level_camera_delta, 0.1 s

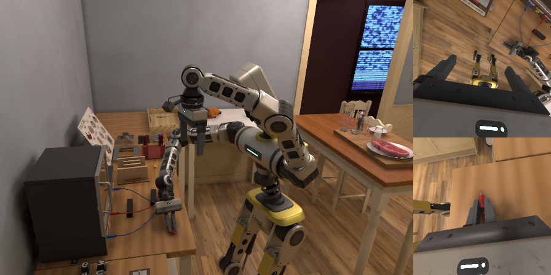R -120 843 1043, 24 71 -67, -94 0 -34, 11. L -35 367 857, 0 100 0, -46 0 89, 110. Base. Camera 858, 1 37 93, 100 -3 0

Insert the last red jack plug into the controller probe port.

R499502501500500500489 L499500500
